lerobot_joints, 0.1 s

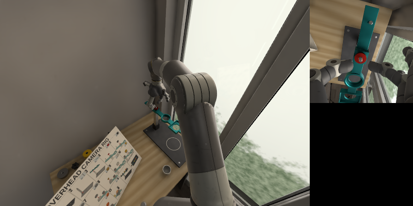R joints -19 35 -2 74 -22 83 28, 670 195 259, 0 0 -100, 82 -57 0, 29, tips 0 -28 158, 30 97 176, 0 24 160, -30 96 175. Torso joints 733. Base. Camera 24 162 831, 76 5 -65, 7 -100 0
{"j1.pos": -19.2, "j2.pos": 35.4, "j3.pos": -2.3, "j4.pos": 74.3, "j5.pos": -22.3, "j6.pos": 83.1, "j7.pos": 27.9, "grip.pos": 19, "thumb_x.pos": 0.0, "thumb_y.pos": -28.5, "thumb_z.pos": 158.2, "index_x.pos": 30.3, "index_y.pos": 96.8, "index_z.pos": 175.5, "middle_x.pos": 0.0, "middle_y.pos": 23.6, "middle_z.pos": 159.8, "ring_x.pos": -30.3, "ring_y.pos": 96.1, "ring_z.pos": 174.9, "t1.pos": 733.0, "forward.pos": 0.0, "left.pos": 0.0, "turn_left.pos": 0.0}

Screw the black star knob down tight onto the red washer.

{"j1.pos": -19.2, "j2.pos": 35.3, "j3.pos": -2.4, "j4.pos": 74.1, "j5.pos": -22.6, "j6.pos": 83.6, "j7.pos": 27.7, "grip.pos": 25, "thumb_x.pos": 0.0, "thumb_y.pos": -33.0, "thumb_z.pos": 158.1, "index_x.pos": 30.3, "index_y.pos": 113.8, "index_z.pos": 165.5, "middle_x.pos": 0.0, "middle_y.pos": 29.6, "middle_z.pos": 159.7, "ring_x.pos": -30.3, "ring_y.pos": 117.1, "ring_z.pos": 162.9, "t1.pos": 732.9, "forward.pos": 0.0, "left.pos": 0.0, "turn_left.pos": 0.0}
